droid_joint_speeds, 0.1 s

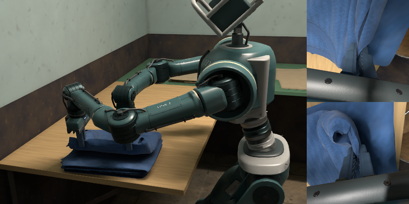R joints 83 -17 -90 69 81 -100 84, 385 139 893, 1 -18 -98, -2 98 -18, 7. L joints 73 27 -69 71 78 -90 42, 569 139 891, 2 -17 -99, -2 99 -17, 7. Torso joints 363. Base. Camera -20 1323 1489, 24 -91 -33, -97 -25 -3

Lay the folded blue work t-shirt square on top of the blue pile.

[0.01, -0.05, -0.01, -0.04, 0.00, -0.01, 0.01, 0.95, -0.01, 0.06, 0.02, 0.07, 0.02, 0.00, 0.00, 0.95, 0.000, -0.015, 0.024, 0.00]
